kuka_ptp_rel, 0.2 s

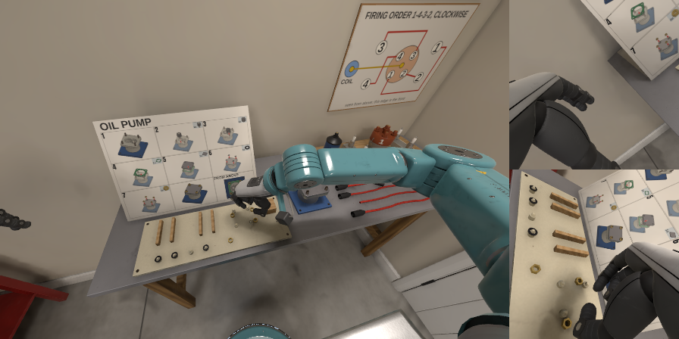R joints 80 45 -81 128 55 -64 36, 425 -73 65, 0 0 -100, 65 76 -1, 10, tips 18 29 106, 17 65 108, 6 43 74. L joints 50 111 -45 134 77 -47 40, 398 410 151, 0 0 -100, -100 0 0, 96, tips 15 12 123, 21 -106 124, 4 -106 125. Torso joints 253. Base. Head -14 44. Camera 170 -20 480, 69 -18 -70, -25 -97 0

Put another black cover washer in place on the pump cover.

R: PTP_REL {A1 -1.37, A2 -9.91, A3 -1.90, A4 -1.21, A5 -6.53, A6 -4.86, A7 7.60}
R: GRIP(10.6)
L: PTP_REL {A1 -0.04, A2 -0.05, A3 -0.03, A4 0.00, A5 -0.11, A6 0.00, A7 0.07}
